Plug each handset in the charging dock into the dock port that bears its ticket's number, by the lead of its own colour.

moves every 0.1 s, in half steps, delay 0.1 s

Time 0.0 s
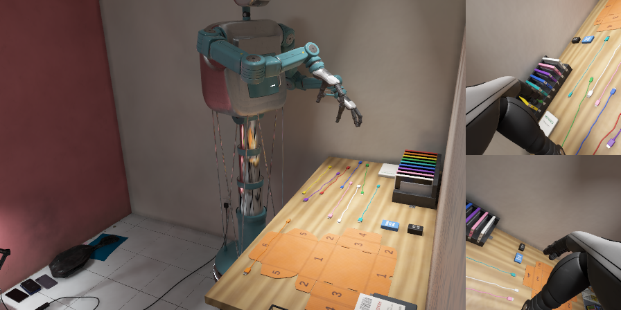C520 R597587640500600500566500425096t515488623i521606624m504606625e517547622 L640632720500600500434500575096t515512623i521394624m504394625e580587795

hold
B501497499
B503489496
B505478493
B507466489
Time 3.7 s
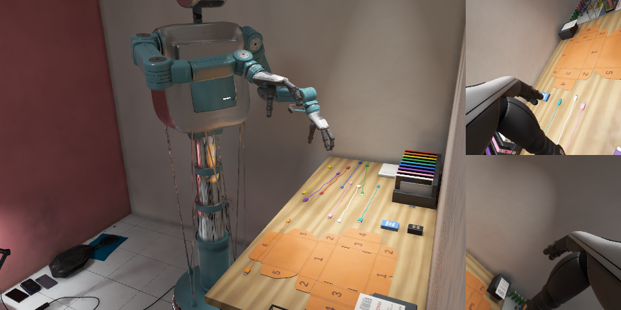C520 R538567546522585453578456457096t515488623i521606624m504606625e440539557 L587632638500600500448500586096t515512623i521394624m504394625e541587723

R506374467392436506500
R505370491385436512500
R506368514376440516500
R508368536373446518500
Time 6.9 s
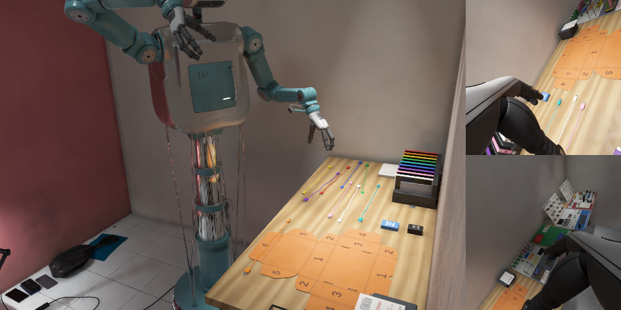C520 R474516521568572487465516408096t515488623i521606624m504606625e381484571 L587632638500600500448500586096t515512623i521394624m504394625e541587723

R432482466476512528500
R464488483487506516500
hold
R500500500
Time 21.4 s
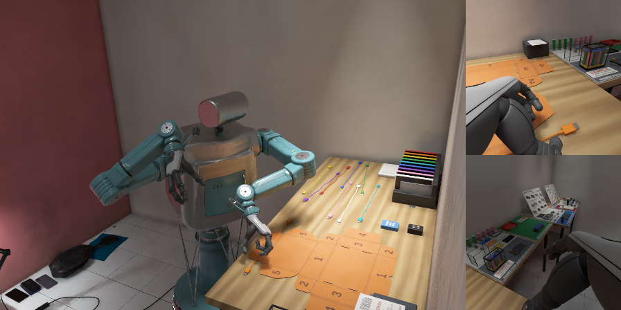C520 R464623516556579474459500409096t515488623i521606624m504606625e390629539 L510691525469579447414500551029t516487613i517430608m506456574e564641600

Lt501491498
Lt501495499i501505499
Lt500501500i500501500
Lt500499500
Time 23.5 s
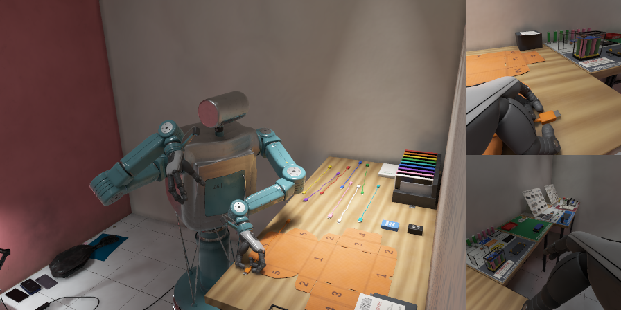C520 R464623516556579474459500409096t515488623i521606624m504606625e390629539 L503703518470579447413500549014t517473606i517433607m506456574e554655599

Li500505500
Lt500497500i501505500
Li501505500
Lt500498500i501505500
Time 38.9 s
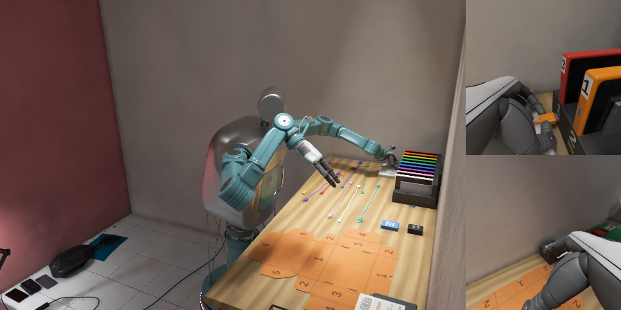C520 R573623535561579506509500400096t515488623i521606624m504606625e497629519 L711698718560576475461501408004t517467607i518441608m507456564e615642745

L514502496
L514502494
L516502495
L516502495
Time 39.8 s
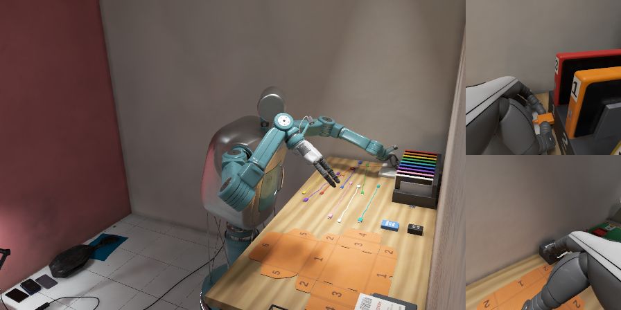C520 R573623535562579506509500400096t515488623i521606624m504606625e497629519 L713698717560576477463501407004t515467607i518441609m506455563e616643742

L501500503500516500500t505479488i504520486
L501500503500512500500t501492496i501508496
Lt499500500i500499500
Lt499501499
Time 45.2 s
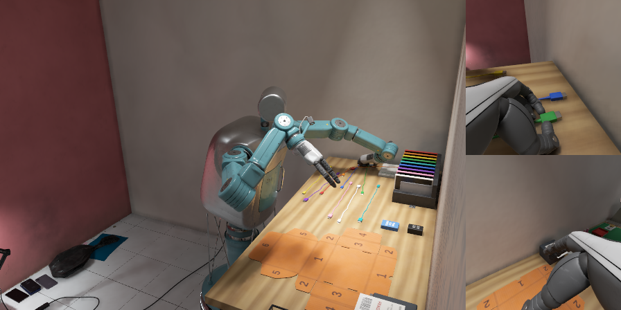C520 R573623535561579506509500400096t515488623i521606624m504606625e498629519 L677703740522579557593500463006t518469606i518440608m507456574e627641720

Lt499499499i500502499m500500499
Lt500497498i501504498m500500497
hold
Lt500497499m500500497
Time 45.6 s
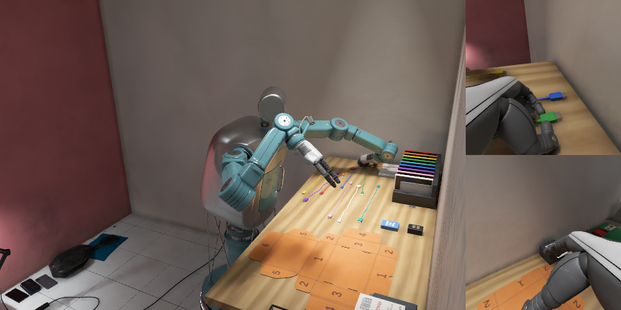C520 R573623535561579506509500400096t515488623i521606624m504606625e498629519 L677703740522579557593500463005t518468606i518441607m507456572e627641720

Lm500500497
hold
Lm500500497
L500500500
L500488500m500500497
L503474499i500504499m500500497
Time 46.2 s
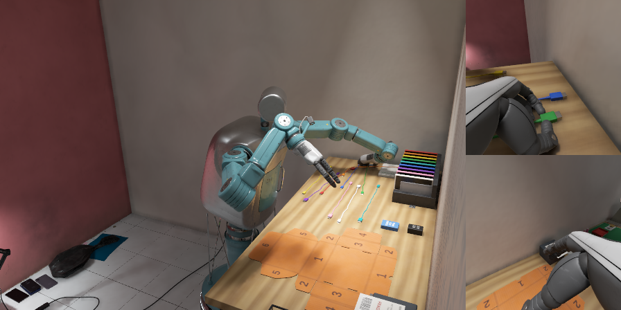C520 R573623535561579506509500400096t515488623i521606624m504606625e498629519 L677703740522579557593500463004t518467606i519440608m507456568e627641720

L506456494500502500500t499499499i500503499m500500498
L509448487500508500500m500500501
L513458480500524500500
L515474476500542500500
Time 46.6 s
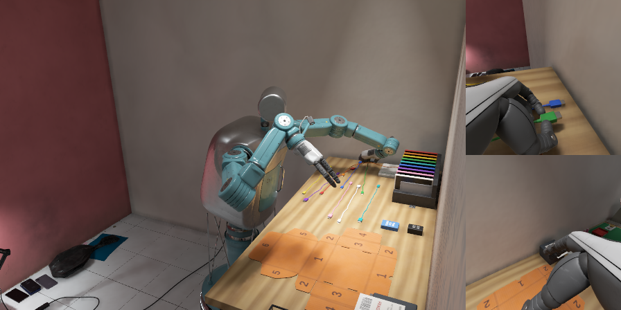C520 R573623535561579506509500400096t515488623i521606624m504606625e498629519 L678695739524579556592500461004t518467606i518440608m507456566e627637722

L515486476500554500500
L517492477500560500500
L518494475500564500500
L518496475500566500500t500498499i501504498
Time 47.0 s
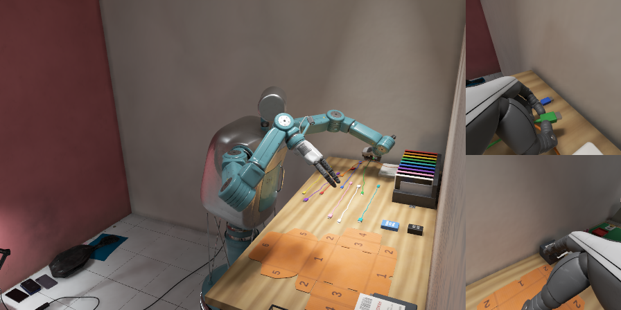C520 R573623535561579506509500400096t515488623i521606624m504606625e498629519 L683691732545579542568500426004t518467606i518440608m507456567e623631732

L517498477500566500500
L517500477498566499500i501505498m500500499e471492550
L517500477498566499500t500499499i500504498
L518500475500566500500i500503499
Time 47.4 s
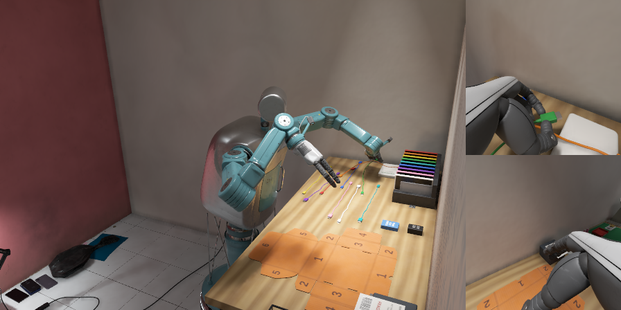C520 R573624535561579506509500400096t515488623i521606624m504606625e498629519 L687690726560579515525500403004t518467606i518440608m507456567e617629743

L517500477500566500500m500500501
L519498476500566500500
L519498476500564500500
L523498474498558499500t500498499i501504498
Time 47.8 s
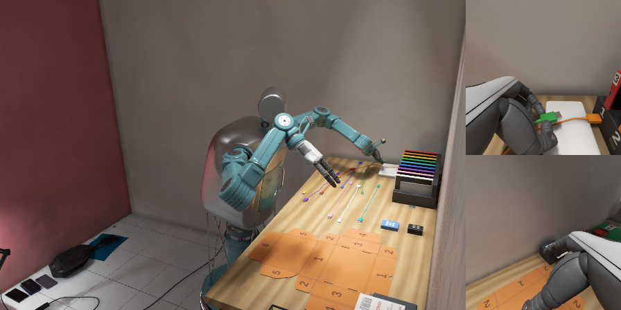C520 R573623535561579506509500400096t515488623i521606624m504606625e498629519 L690690721560579490483500401004t518467606i518440608m507456567e610631751

L530508469498542499500m500500499
L539522464500524500500t500497499i501505498
L539532469500512500500t500498499i501504498m500499498
L532534478
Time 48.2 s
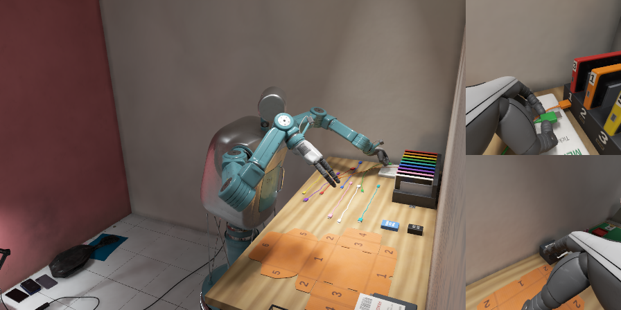C520 R573623535561579506509500400096t515488623i521606624m504606625e498629519 L697692713554579471453500412004t518467606i518440608m507456567e609632753

L521526486t500497498
L514516491t500498499
L506508497t500499499i500503499m500501501
Lm500501502
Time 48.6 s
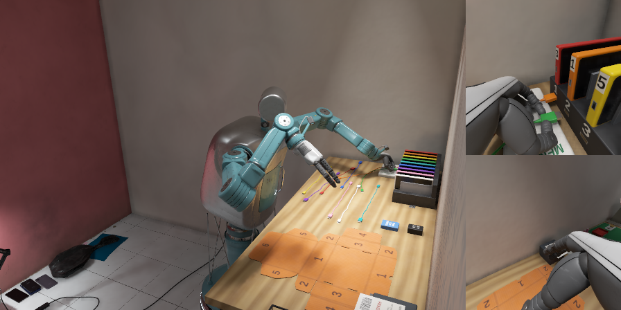C520 R573623535561579506509500400096t515488623i521606624m504606625e498629519 L702697710554579470451500413004t518467606i519440608m507455565e614632747

hold
hold
L506502497504492497500
L512502495506488494500
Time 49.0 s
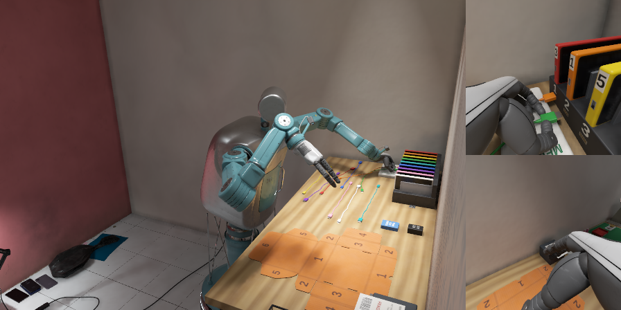C520 R573623535561579506509500400096t515488623i521606624m504606625e498629519 L702698710554579471452500412004t518467606i518440608m507456567e615633745

L510502494505490496500
L506500497
L504500497
L505500498
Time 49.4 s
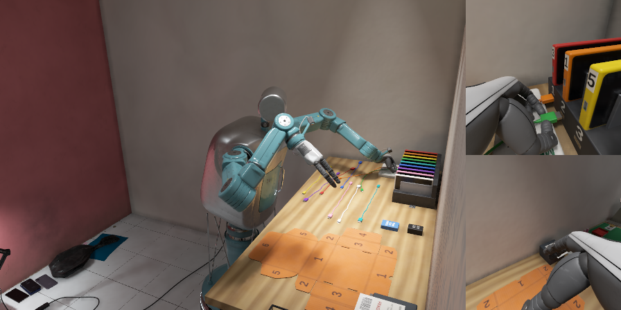C520 R573623535561579506509500400096t515488623i521606624m504606625e498629519 L704698709557578476457504410004t518467606i518440608m507456567e617633742

L505500498
L504500497
L504500497
hold
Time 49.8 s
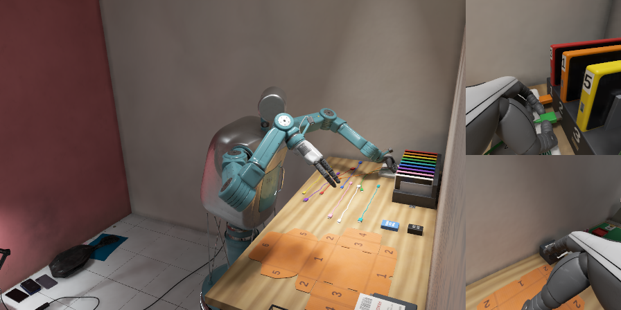C520 R573623535561579506509500400096t515488623i521606624m504606625e498629519 L705698709557578476457504410004t518467606i518440608m507456567e618633742

hold
Lt500497498i501506497m500500501
Lt501490495i502512493
L501500498500498500500t502481489i504519487m500499500
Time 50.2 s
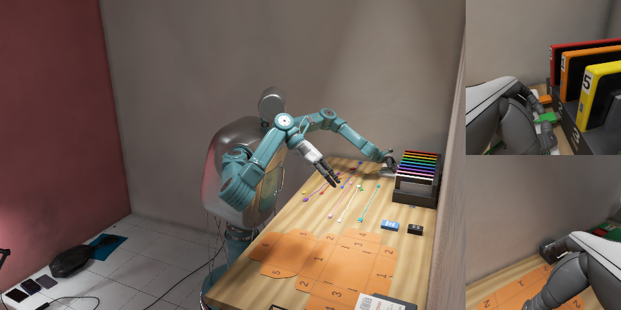C520 R573623535561579506509500400096t515488623i521606624m504606625e498629519 L705698709557578476457504410004t518467606i518440608m507456567e618633742

Lt504474483i506525481m500499498
L505500498500494500500m500500497
L506500497500488500500i506526481m500500497
L505500496500482500500t504473482m500500497
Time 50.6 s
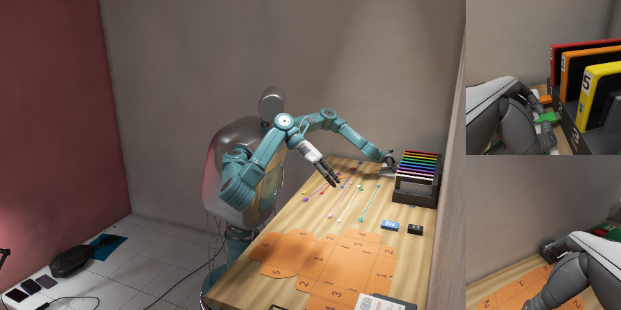C520 R573623535561579506509500400096t515488623i521606624m504606625e498629519 L705698709558578477459504409004t517467606i518441608m507455566e618633741

L505500496500480500500m500499498
L505502496500486500500
L506502497500496500500
L508502502500516500500
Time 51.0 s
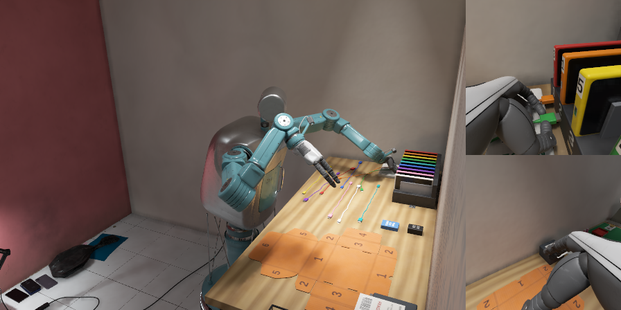C520 R573623535561579506509500400096t515488623i521606624m504606625e498629519 L705698708560578484470504405004t517467607i518441609m507455563e621633737

L512500504500530500500
L509500505500524500500
L506500501500508500500
L505500496500488500500
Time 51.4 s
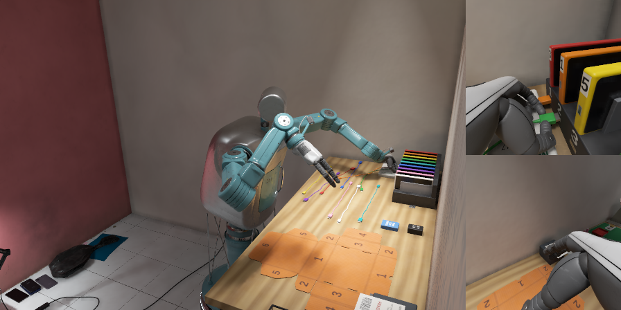C520 R573623536562579506509500400096t515488623i521606624m504606625e498629519 L706698709557578476457503410004t516467607i518441609m507455563e618633741

L504500493500476500500
L505500496500486500500
L505502498500502500500t506474482i506526478
L507500499
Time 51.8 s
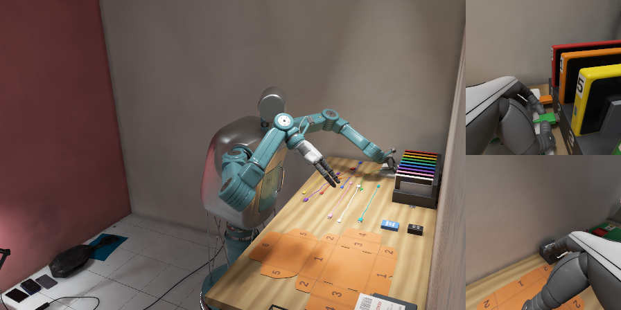C520 R573623535561579506509500400096t515488623i521606624m504606625e498629519 L705698708559578481466503406004t516466607i518440610m507455563e620633738

hold
hold
L508500498
L511500497500498500500
L514500496500496500500
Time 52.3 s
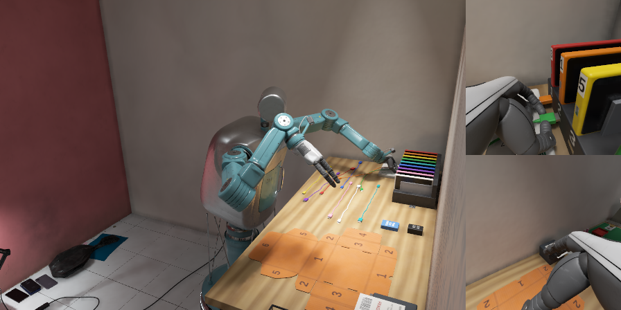C520 R573623535561579506509500400096t515488623i521606624m504606625e498629519 L705698708559578480464503407004t516466606i518440609m507455563e619633739

L514500494500494500500
L516500495
L516500495500496500500
hold
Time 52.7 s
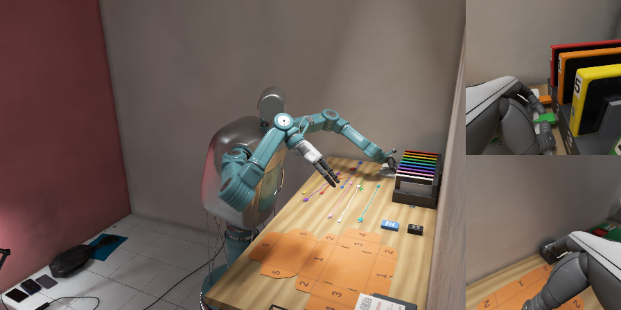C520 R573623535562579506509500400096t515488623i521606624m504606625e498629519 L706698708559578481466503406004t515466606i518440609m507455563e620633737

hold
hold
hold
hold
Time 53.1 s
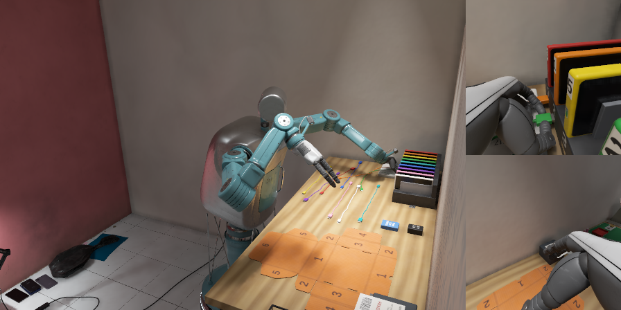C520 R573623535561579506509500400096t515488623i521606624m504606625e498629519 L707698707559579482467503406004t516466607i519441609m507455563e621633736

L509500500500504500500
L510498498500510500500
L513498498
L514498496
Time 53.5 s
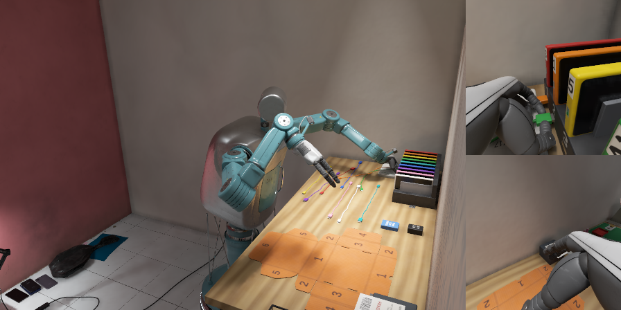C520 R573623535562579506509500400096t515488623i521606624m504606625e498629519 L707698707558579480463503407004t516466606i518441609m507455563e621633737

L514498494501496498500
L516498495
hold
hold
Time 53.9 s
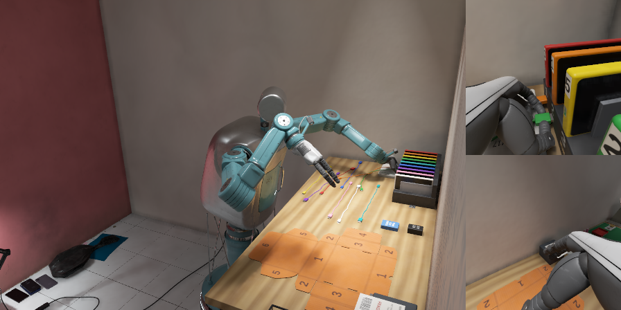C520 R573623535562579506509500400096t515488623i521606624m504606625e498629519 L708698707559579481464504407003t515466606i518440609m507455563e621633736

L515498497498496499500
L518496496498492499500
hold
L518498496
L517496498
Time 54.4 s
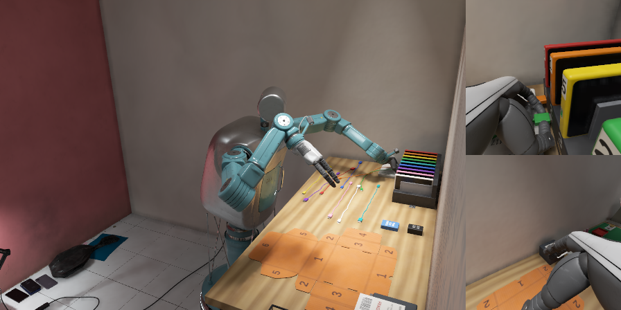C520 R573623535562579506509500400096t515488623i521606624m504606625e498629519 L708698707559579482467503406003t515466606i518441609m507455563e622633735

hold
hold
L517496498
hold
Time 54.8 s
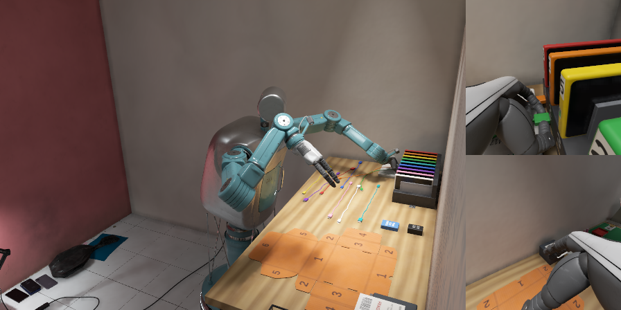C520 R573623535562579506509500400096t515488623i521606624m504606625e498629519 L708698707559579482467503405003t515466606i518441609m507455563e622633734

L518496496
hold
hold
hold
L509496500500512500500
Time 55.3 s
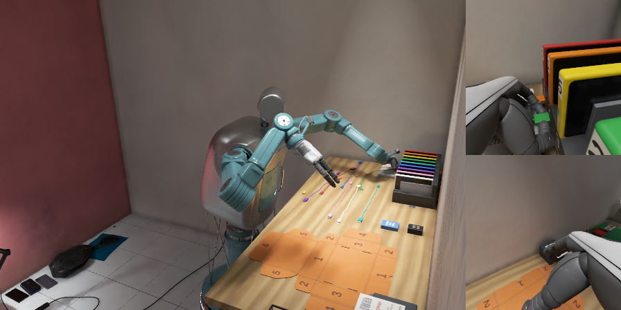C520 R573623535562579506509500400096t515488623i521606624m504606625e498629519 L709698706559578482468503405003t515466606i518441609m507455563e622633734

L503498504500524500500t505480488i505521485e486494527
L501498503500520500500t501493496i501508496
Lt499500499i500499500
Lt499501499i500498500
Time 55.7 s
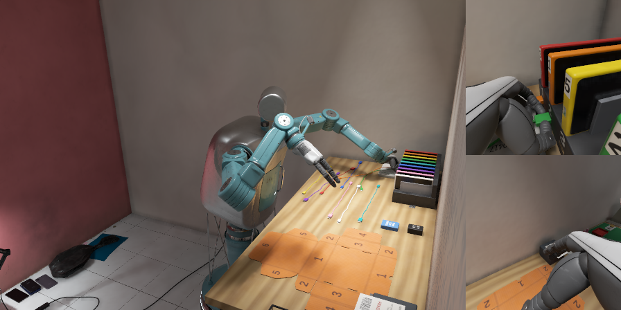C520 R573623535561579506509500400096t515488623i521606624m504606625e497629519 L708698706557578476457503410003t516466607i518441610m507455563e620633738

L503500499500500500500t499503500i500498500
Lt499503501i500497500
Lt499504500i500495500
Lt500502499
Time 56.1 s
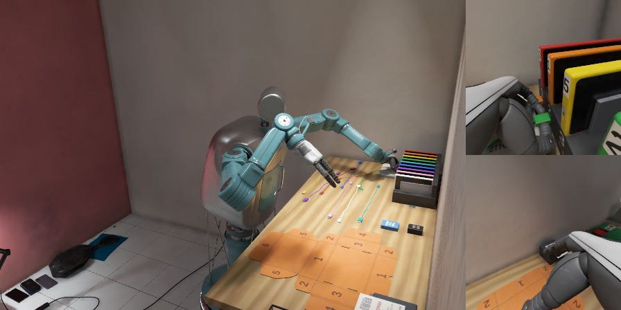C520 R573623535561579506509500400096t515488623i521606624m504606625e497629519 L708698706557578476457504410007t515469607i518439609m507455563e620633738

Lt500500499i499495500
Li499495501
L500502504
L490502510496506503500i499495501
L481504515493512505500
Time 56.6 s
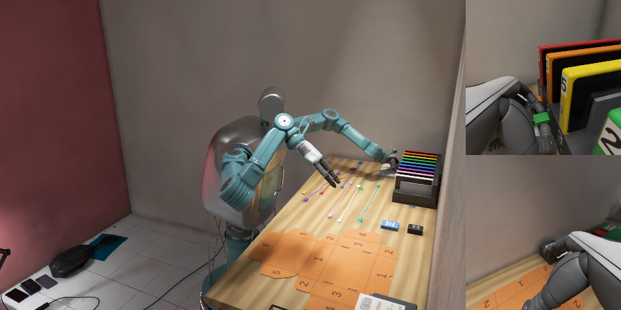C520 R573624535561579506509500400096t515488623i521606624m504606625e497629519 L708698706557578476457504410009t514470606i518436609m507455563e620633738

L475504518495510504500i499496501
L476504519
L486504513
Li500500501
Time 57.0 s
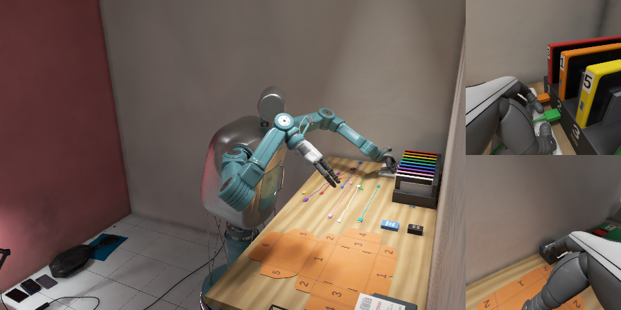C520 R573623535561579506509500400096t515488623i521606624m504606625e497629519 L704698708554579470451501413011t515470606i517433609m507455563e616633744

L497502501i500501501
Lt503498501i501504499m500502511
Lt503496500i501507498
Li501507498
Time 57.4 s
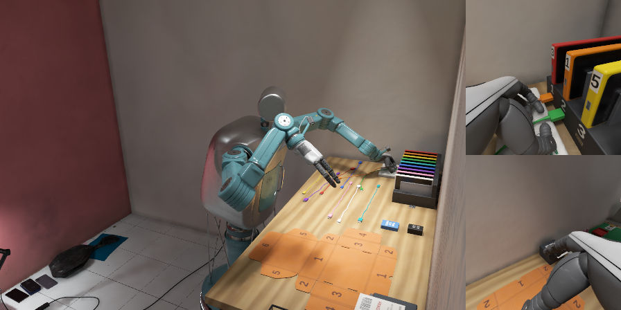C520 R573623535561579506509500400096t515488623i521606624m504606625e497629519 L703698709554579470451500413010t515470606i517434610m507456565e615633745

Lt501498500i501506499
Li500505500
Lt500499500i500503500
Lt500498500i500502500
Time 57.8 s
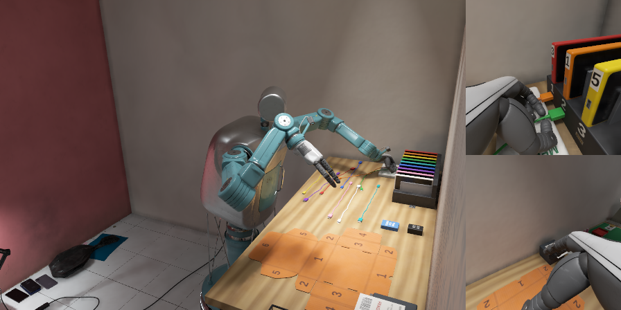C520 R573623535561579506509500400096t515488623i521606624m504606625e497629519 L703698709554579470451500413002t518466606i518442608m507457574e615633745

Lt500497500
Lt501497498i501505497
Lt502488493i503513492m500500498
Lt500500499i500501500m500499500
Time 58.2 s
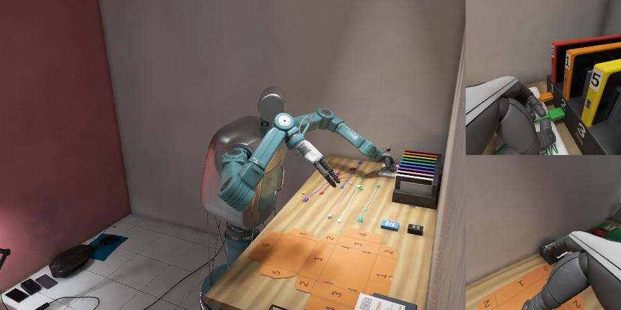C520 R573623535561579506509500400096t515488623i521606624m504606625e497629519 L703698709554579470451500413000t518463605i519445607m507457574e615633745

L503500499500498500500t500494497i501506497m500500498
L504498497500494500500t500497499i501504499m500500497
L506498497500490500500
L506498497500488500500t500498500i500503499m500500497
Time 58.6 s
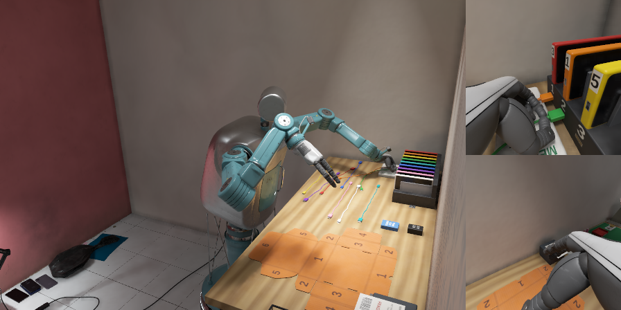C520 R573623535561579506509500400096t515488623i521606624m504606625e497629519 L704698709555579472455500411000t518461604i520447606m507457571e616633744

L509498496500488500500i500502500m500500497
L510498494500490500500t500500501i500501500m500500497
L510498494500492500500
L513498493i500500501m500499499
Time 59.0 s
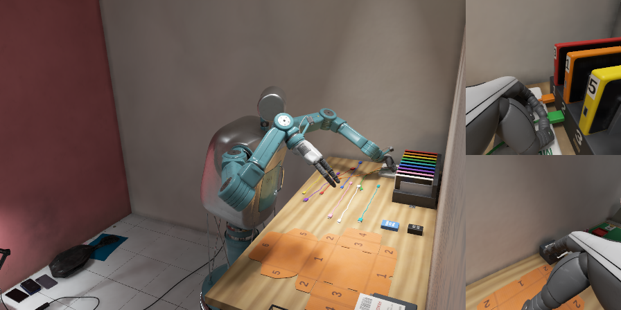C520 R573623536561579506509500400096t515488623i521606624m504606625e497629519 L704698709557579477462500407000t517461605i519448607m507457567e618633741

Lt501501501m500500501
L513498493m500500502
Li500499501m499500503
hold
Lm500500503
